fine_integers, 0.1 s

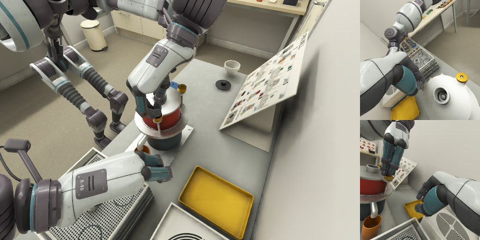R 855 -355 183, 15 46 -88, 69 58 43, 15, tips 21 40 153, 30 76 154, 6 75 154. L 778 -226 230, -3 -1 -100, 22 98 -2, 0, tips 21 -49 150, 30 -60 153, 8 -58 149. Base. Camera 978 -443 540, -31 55 -77, 87 50 1
85463,-35490,18287,-11840,-27585,-7701,1475,2141,4030,15338,2968,7556,15425,597,7534,15412,77752,-22588,23048,-3435,-30959,244,0,2053,-4916,15011,3042,-5968,15348,815,-5773,14896,0,0,0

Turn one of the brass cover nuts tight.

85674,-35712,17997,-11844,-27549,-7712,1480,2159,4033,15339,2966,7551,15388,596,7564,15444,78188,-22734,22948,-4525,-30899,199,0,2553,-7716,13711,2842,-4568,14548,715,-4773,14496,15,-42,-18
